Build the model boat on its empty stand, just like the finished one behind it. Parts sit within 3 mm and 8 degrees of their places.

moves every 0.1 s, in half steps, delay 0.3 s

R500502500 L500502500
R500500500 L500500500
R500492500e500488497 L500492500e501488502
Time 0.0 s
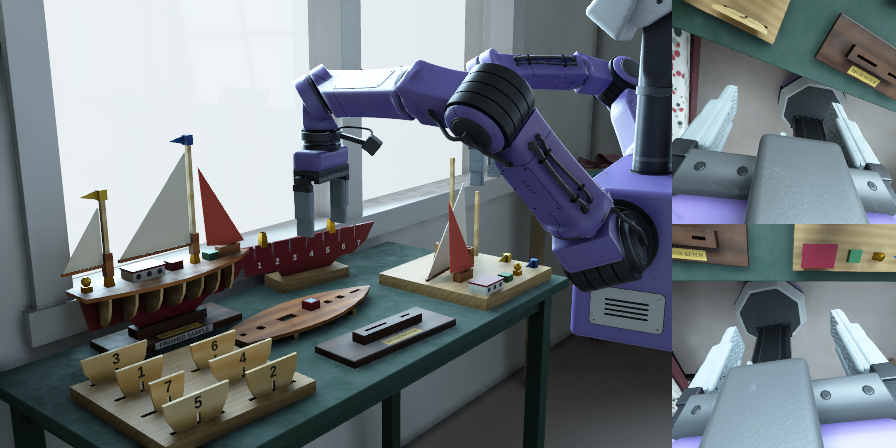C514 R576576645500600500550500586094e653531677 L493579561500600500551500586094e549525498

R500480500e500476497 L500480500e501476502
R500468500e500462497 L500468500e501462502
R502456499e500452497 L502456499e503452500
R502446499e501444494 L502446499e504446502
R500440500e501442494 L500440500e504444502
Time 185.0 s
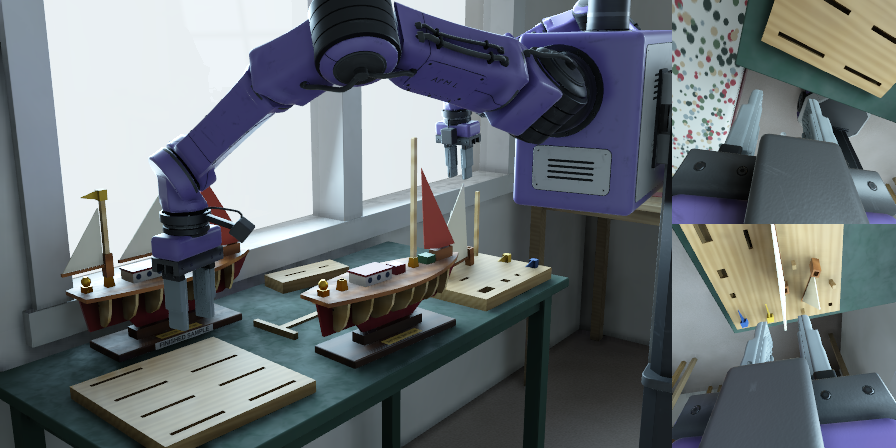C514 R572585705508599508427500568030e638496674 L448599509500600500551500586044e505502466

R499538498
R499552498
R499560498500502500500
R500562500
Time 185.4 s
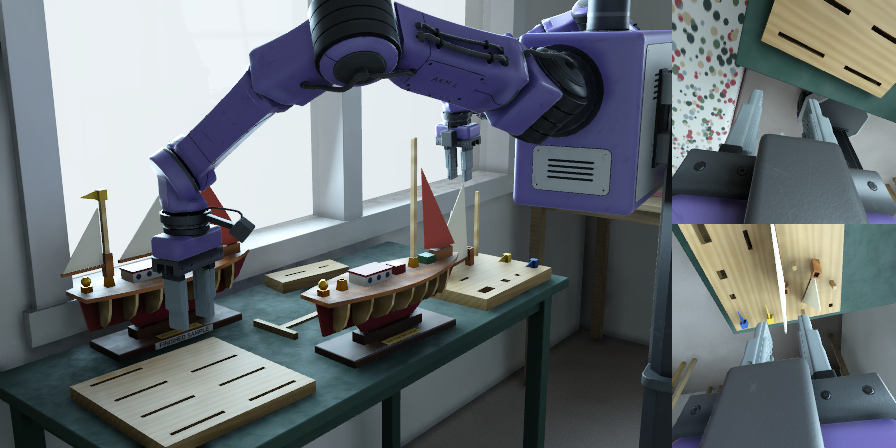C514 R572586705508599508427500569030e638496674 L448599509500600500551500586044e505502466

R501556502e488520507
R500544500
R500528500501500502500
R500516500
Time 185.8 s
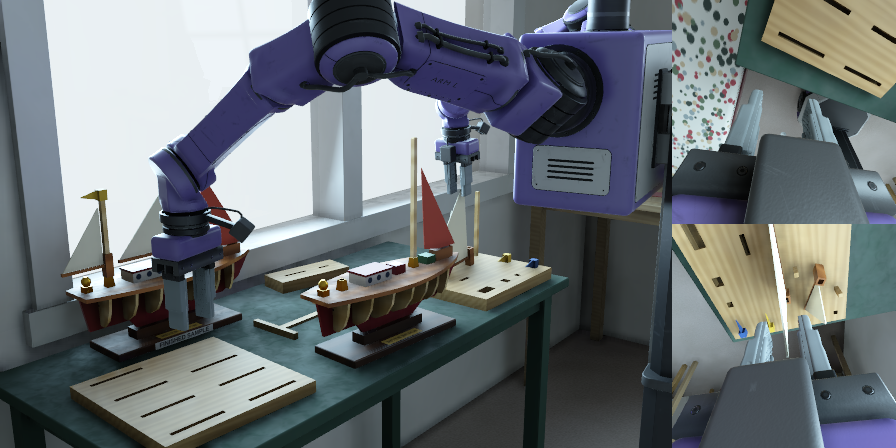C514 R572595704508599508428500569030e634498675 L448599509500600500551500586044e505502466

hold
hold
R500502500500500500470
hold
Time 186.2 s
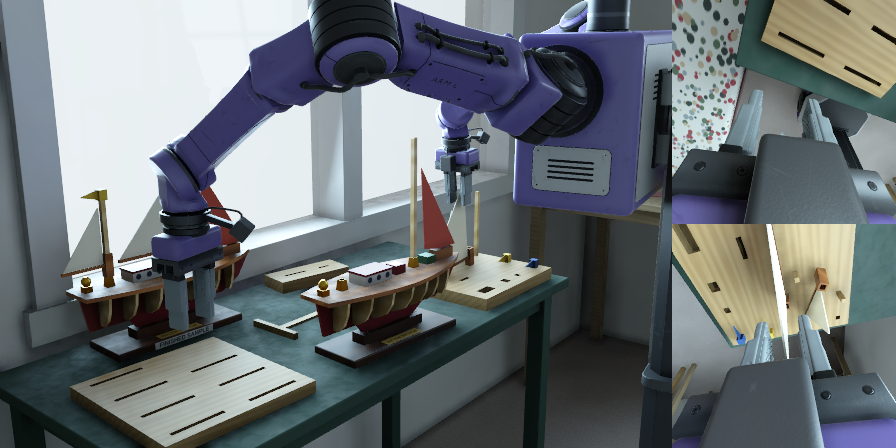C514 R572601705508599509428500570030e633501676 L448599509500600500551500586044e506502466

hold
hold
hold
hold
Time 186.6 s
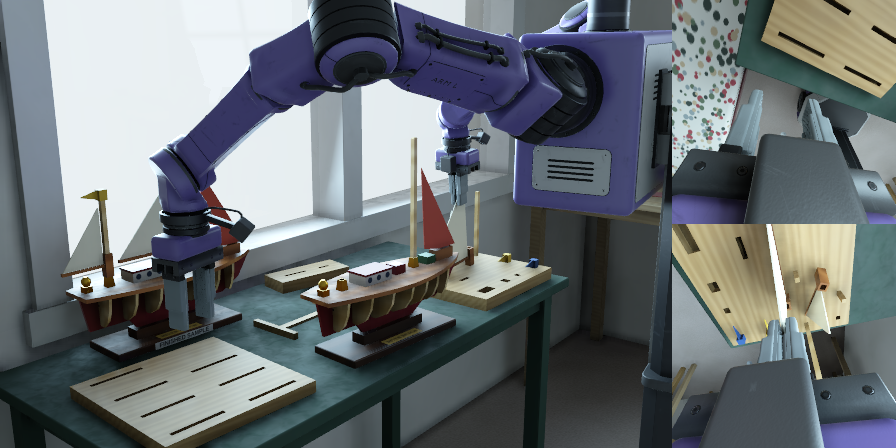C514 R572601705508599509428500570005e633501676 L448599509500600500551500586044e506502466

R500490500
R499476498
R494458489
R486444475
R473424455
R461410439498502501500e505454481
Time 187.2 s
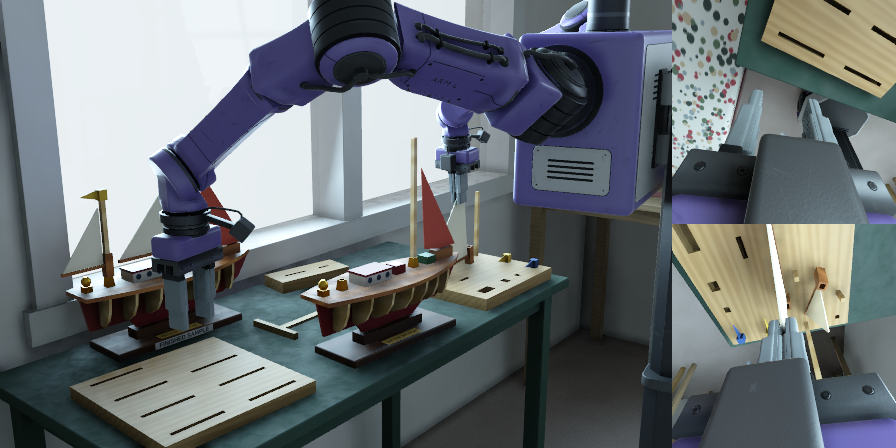C514 R572600705508599509428500570005e633500676 L448599509500600500551500586044e505502466

R454400430497502502500
R452396424
R450396422495500504500
R451396419
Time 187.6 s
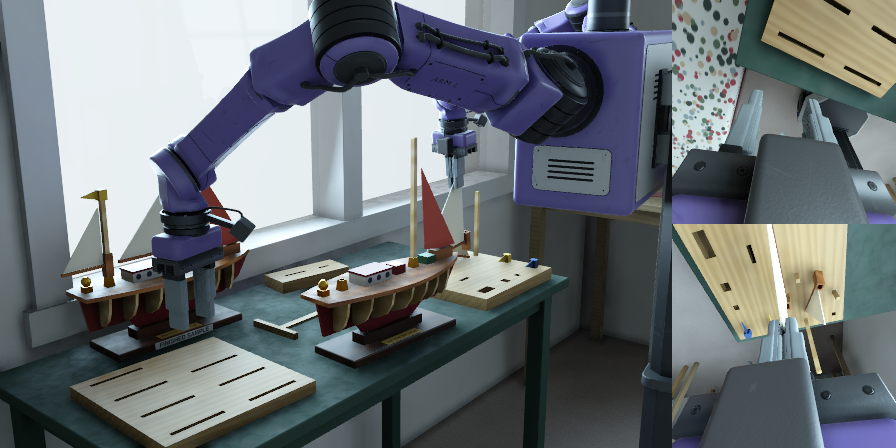C514 R569590700508599509428499570005e635494673 L448599509500600500551500586044e505502466

R451398419494502502500e483446468
R451398417e480446465
R451400417497502502500
R450402415497502502500
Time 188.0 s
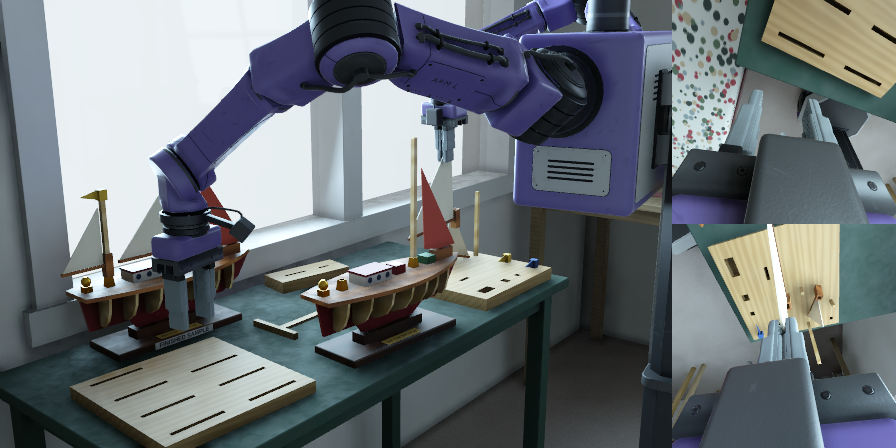C514 R560570686505600507429499570005e633485669 L448599509500600500551500586044e506502466

R451404414495502504500
R452404411
R453406410495500504500
R454408407e469458450
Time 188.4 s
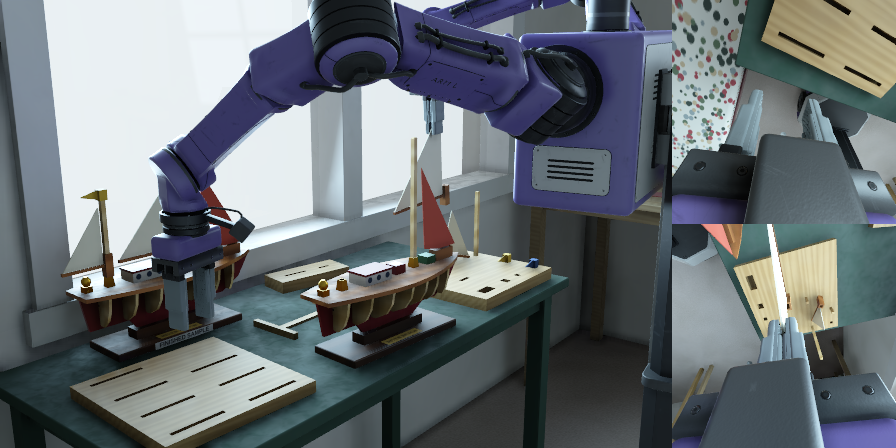C514 R551553672504600505429499571005e630476662 L448599509500600500551500586044e505502466

R453410405495500504500
R454410404
R454412404495502504500
R456412403
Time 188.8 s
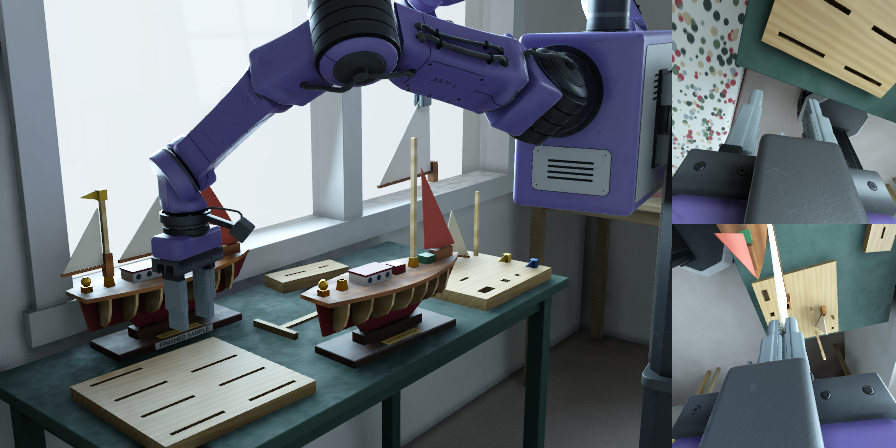C514 R543536657503600503430500571005e625468654 L448599509500600500551500586044e505502466

R456414403497502502500
R457418404497500502500
R464430420
R471448436
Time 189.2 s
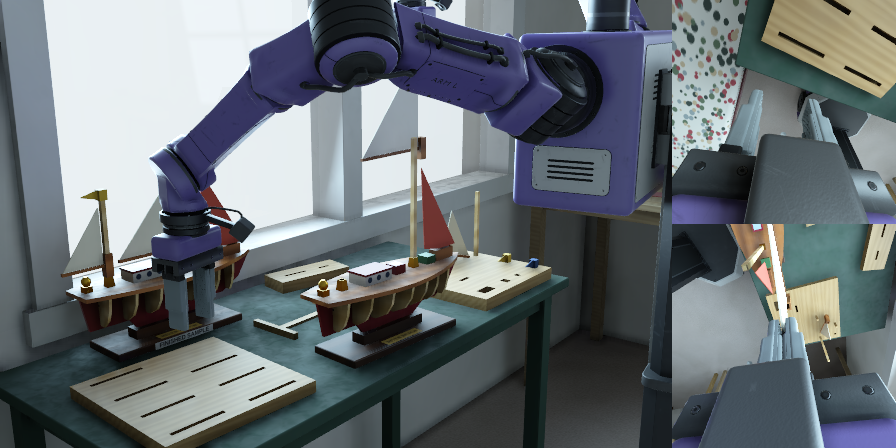C514 R536523643502600501430500572005e619462644 L448599509500600500551500586044e505502466

R483470465
Re490500493
R499498498
hold
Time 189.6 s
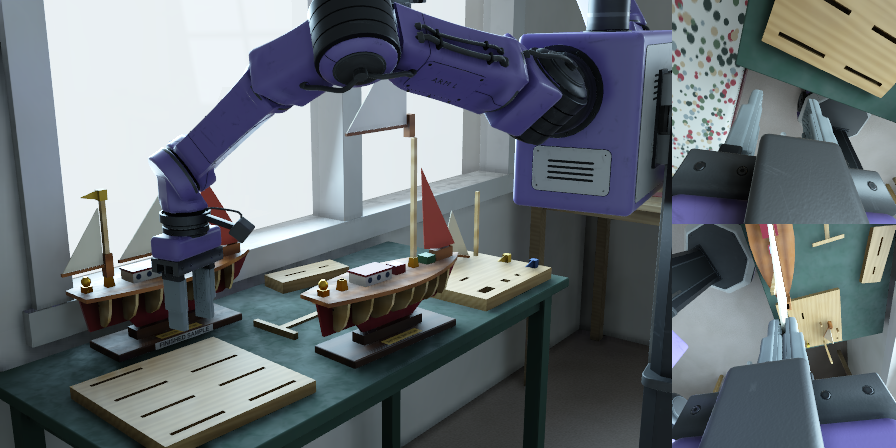C514 R529508626500600500430500572005e612458634 L448599509500600500551500586044e506502466

hold
hold
R510502490500502500500
R517502482
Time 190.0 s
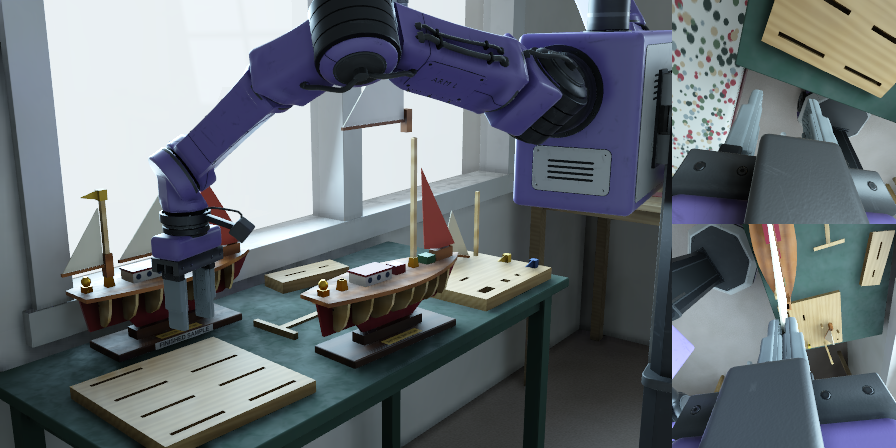C514 R528506624500600500430500572005e611458634 L448599509500600500551500586044e505502466

R521504479
R519506483e515498506
R513510487e508504517
R506514495e502508519
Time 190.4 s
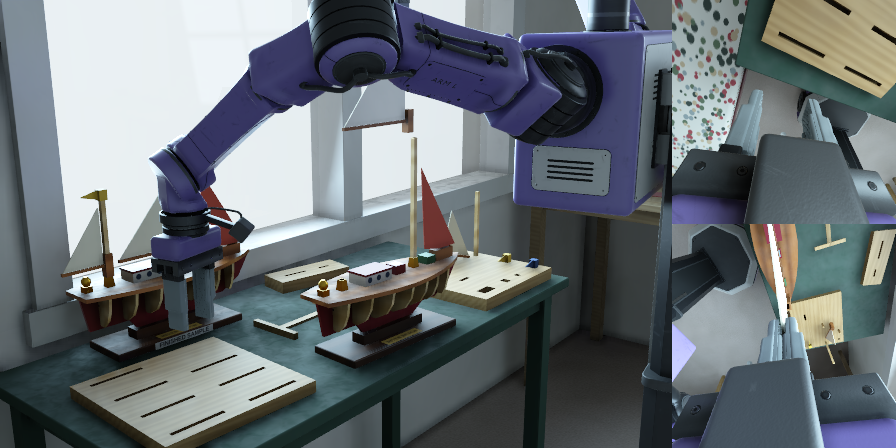C514 R529506623500600500431500572005e612458633 L448599509500600500551500586044e505502466

R502518499e499508516
R498520501
R500514500
hold
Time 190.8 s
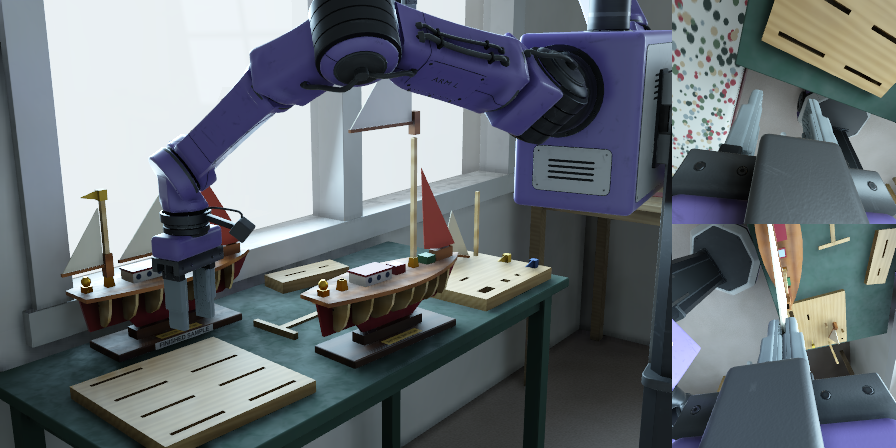C514 R531507620500600500431500572005e614458635 L448599509500600500551500586044e505502466

hold
hold
hold
R500530500
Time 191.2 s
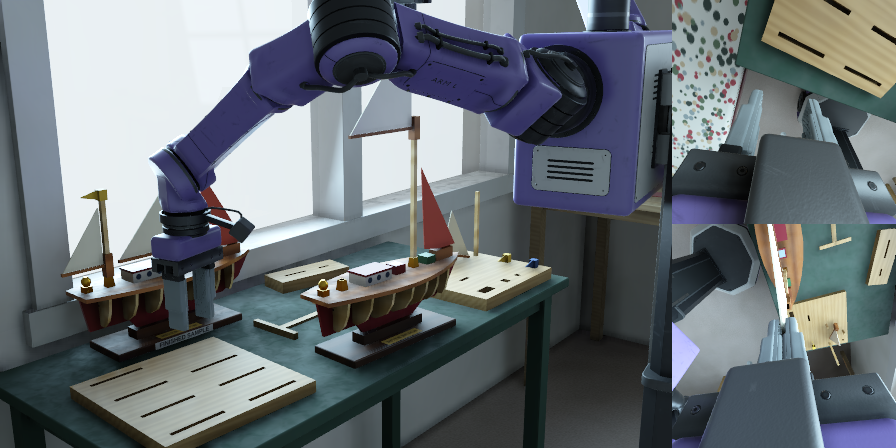C514 R531509621500600500431500572005e614459637 L448599509500600500551500586044e505502466

R500560500
R500592500
R501608502
R501618502
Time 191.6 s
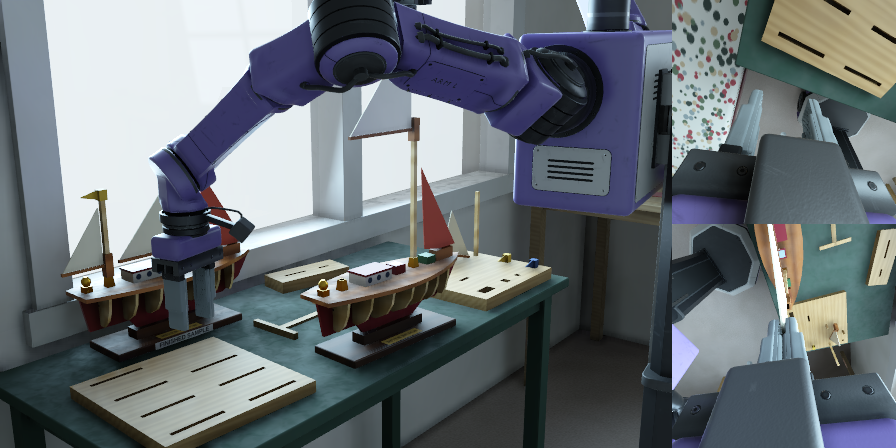C514 R531511621500600500431500572005e614459637 L448599509500600500551500586044e505502466

R501620502e481520525
R500620500e475522524
R500620500e473524521
R500620500e469524516
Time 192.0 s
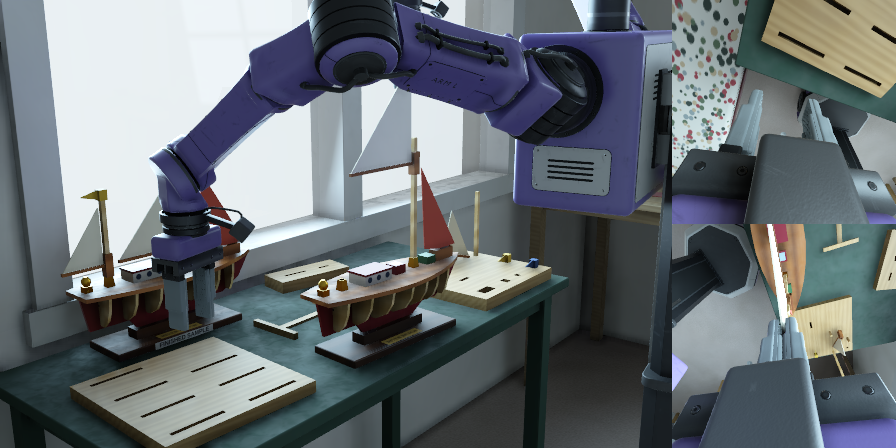C514 R531526621500600500431500573005e612461640 L448599509500600500551500586044e506502466

R500618500e465524514
R500616500e464526512
R502610499e462526509
R502588499
